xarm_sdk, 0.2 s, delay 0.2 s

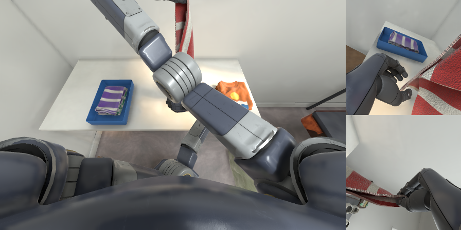R 550 -26 533, -21 -93 -29, 97 -23 3, 0, tips 15 40 126, 21 52 126, 3 50 126, -13 47 122, -28 49 110. L 490 -6 149, 82 27 -50, 31 -95 0, 26, tips 15 -26 124, 21 -67 125, 4 -67 126, -12 -68 122, -28 -70 109. Base. Head 0 62. Camera 98 0 666, 47 0 -88, 0 -100 0
right.set_servo_cartesian([549.8, -26.3, 532.7, 173.9, 73.2, 71.0])
right.set_gripper_position(0)
right.move_thumb(15.1, 39.6, 125.5)
right.move_index(20.8, 52.2, 126.1)
right.move_middle(3.2, 50.0, 125.6)
right.move_ring(-12.8, 46.6, 121.9)
right.move_little(-28.0, 49.1, 109.6)
left.set_servo_cartesian([490.2, -6.2, 149.4, 179.6, -60.0, 18.3])
left.set_gripper_position(231)
left.move_thumb(14.5, -26.2, 124.2)
left.move_index(21.0, -67.2, 125.3)
left.move_middle(4.1, -67.4, 125.7)
left.move_ring(-12.3, -67.8, 121.8)
left.move_little(-27.9, -70.1, 109.4)
base.move(0.0, 0.0, 0.0)
head.move(-0.1, 61.9)

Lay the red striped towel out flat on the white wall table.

right.set_servo_cartesian([549.5, -26.4, 532.9, 173.9, 73.2, 71.0])
right.move_thumb(17.4, 61.7, 117.1)
right.move_index(20.3, 38.4, 121.0)
right.move_middle(4.1, 44.6, 122.9)
right.move_ring(-12.8, 46.5, 121.9)
right.move_little(-28.0, 49.0, 109.6)
left.set_servo_cartesian([489.5, -7.3, 152.6, 179.6, -60.0, 18.3])
left.set_gripper_position(145)
left.move_thumb(14.5, -31.2, 124.2)
left.move_index(21.1, -62.2, 125.3)
left.move_middle(4.1, -61.4, 124.7)
left.move_ring(-12.3, -61.7, 121.8)
left.move_little(-27.9, -65.1, 109.4)
